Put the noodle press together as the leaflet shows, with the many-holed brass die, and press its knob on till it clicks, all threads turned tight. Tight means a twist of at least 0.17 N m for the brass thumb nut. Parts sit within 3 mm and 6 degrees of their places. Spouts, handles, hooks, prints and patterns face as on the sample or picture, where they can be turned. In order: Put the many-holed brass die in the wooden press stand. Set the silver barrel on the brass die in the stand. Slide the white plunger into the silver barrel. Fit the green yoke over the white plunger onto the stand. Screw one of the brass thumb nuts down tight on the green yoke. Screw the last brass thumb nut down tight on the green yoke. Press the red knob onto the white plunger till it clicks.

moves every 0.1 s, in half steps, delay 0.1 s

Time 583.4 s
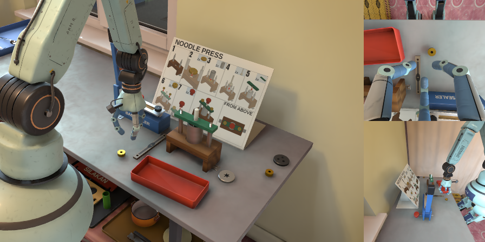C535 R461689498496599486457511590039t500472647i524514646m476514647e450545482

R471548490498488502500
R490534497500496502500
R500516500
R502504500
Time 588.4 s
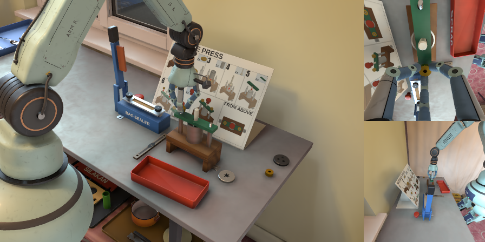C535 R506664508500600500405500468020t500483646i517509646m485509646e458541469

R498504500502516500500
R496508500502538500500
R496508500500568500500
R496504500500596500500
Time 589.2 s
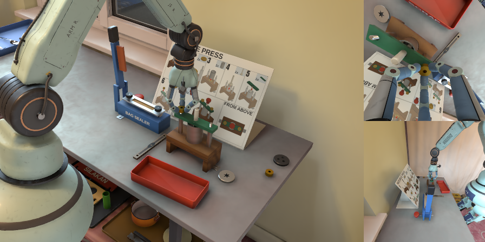C535 R506664508501600500429501570020t500483646i516509646m485508646e458541469

R496504502502612500500
R498504502502612500500
R498502502502610500500
R498502502500612500500
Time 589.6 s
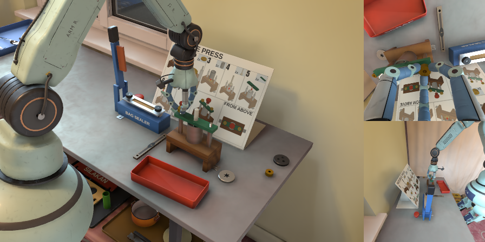C535 R506664507500600500504500600020t500483646i516509645m484508646e458541469

R498504504500612500500
R498504504502612500500
R498502504502614500500
R500502504500612498500
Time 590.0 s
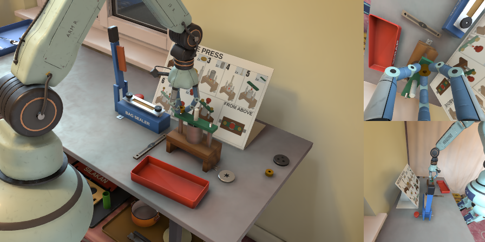C535 R505665507499600500578500563020t500483646i515510645m484508646e459541469

R500502504500610498500i482489489m521492488
R500502504502610498500
R500502502502612498500
R500502502500612500500
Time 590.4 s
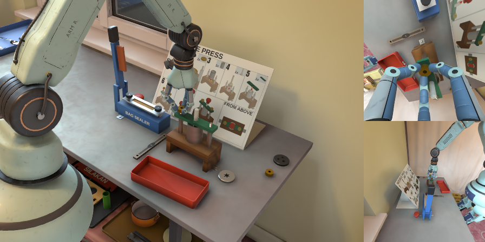C535 R505665508500600500599500485020t500483645i515510645m484508646e458541469

R502502502500610500500
R502502502500610500500
R502502502500610498500
R502502500498610498500
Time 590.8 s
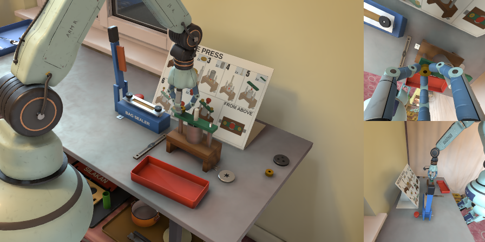C535 R505665508500600501555500417020t500484645i515510645m484509646e458541469

R500502500498612500500
R500502500500608500500t500513494i482488489m522492488
R500502500500610500500
R500500498500602500500t500509496i486490492m516494492
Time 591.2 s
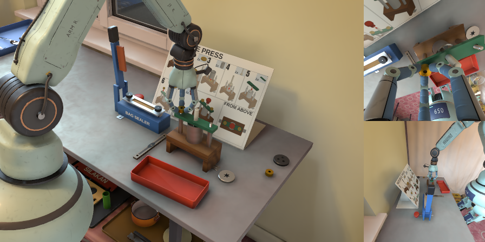C535 R505665508500600500476501403020t500484645i516510646m485509646e458541469

R500496498498566500500t500503499i494497498m505498498
R500492500498516500500t500499500i500501500m498500500
R500492500500458500500t500498500i502502500m497501500
R500494500500412502500t500497499i502502499m497502499
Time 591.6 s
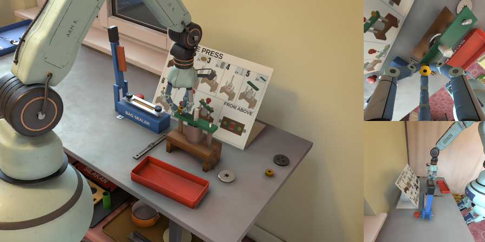C535 R505664508500600500462500408024t500481646i518511646m482509647e458540468

R500496500500394502500
R500500500500390500500t500499500i501501500m499501500
R500500500500388500500t500498501i500500501m499501501
R500500500500388500500t500498501i501500501m499501501
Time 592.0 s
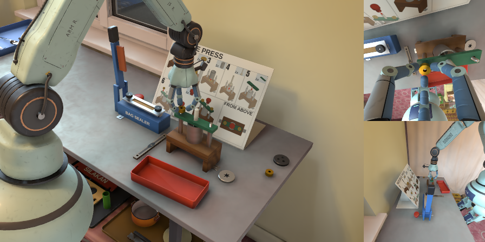C535 R505663508500600500542500409028t500479646i519512646m481511646e458540468

R500500500500390500500t500497501m499501500
R500500500500392502500i501500500
R500500500500392502500
R500500500500390500500
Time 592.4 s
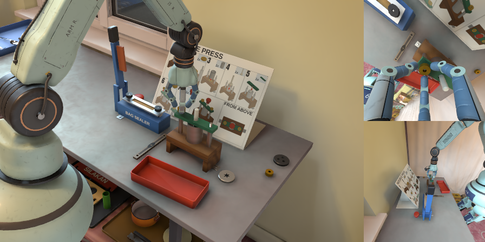C535 R505663508500600500595500469031t500476646i520512646m480512646e458540468

R500500500500388500500
R500500500500390500500
R500500500500390500500
R500500500500390500500
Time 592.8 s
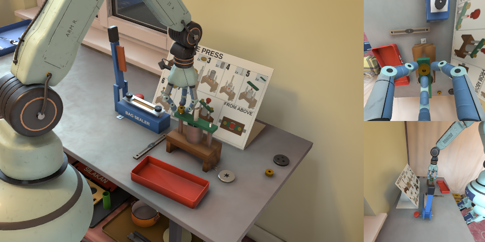C535 R505663508500600500587500550031t500476647i520512646m480512646e458540468

R500500500500388502500
R500500500500388502500
R500500500500390500500
R500500500500390500500
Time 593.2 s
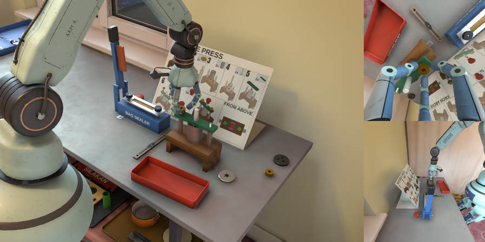C535 R505663508500600500520500598031t500476647i520512646m480512646e458540468

R500500500500392500500
R500500500500390500500
R500500500500390500500
R500500500500388500500
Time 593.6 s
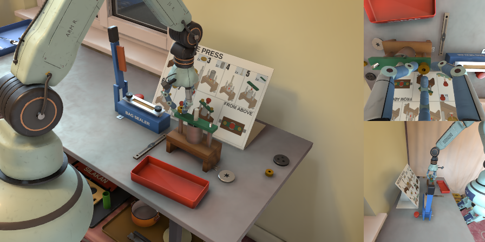C535 R505663508500600500441500581031t500476647i520512646m480512646e458540468

R500500500500390500500
R500500500500390500500
R500500500500390500500
R500502500500394500500t500505500i496498500m504498500
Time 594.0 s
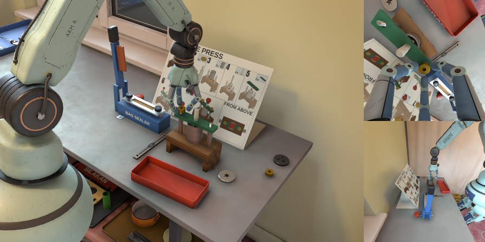C535 R505663508500600500401500511031t500476647i520512646m480512646e458540468

R500506500500420500500
R500512500500450500500t500505500i496498500m504498500
R500510500500474500500t500500499i501500500m504497500
Rt500499500i501500500m504497500
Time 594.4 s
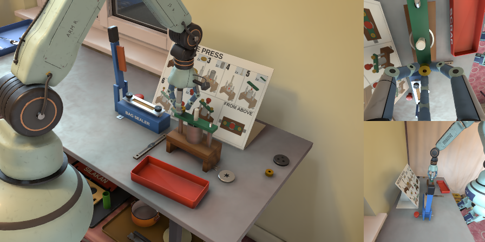C535 R505665508500600500405500468024t500480647i518511647m483510646e459541469

Rt500501500i499499500m500499500
Rt500508498i491494496m507496496
R500502498500504500500t500509497i490494495m508495495
R500502500500518500500t500509496i488493494m511494494
R500502500500536500500t500510495i487492493m512493493
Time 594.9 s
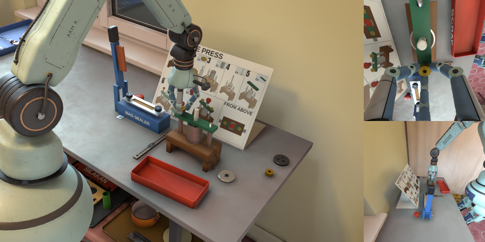C535 R505665508500600500405500470021t500482646i517510646m485508646e459541469

R500502500500568500500t500511495m513493493
R500502498500596500500i486492493
R498500498500608500500t500512495m513493493
R498500500500610500500t500513494i484490492m515492492
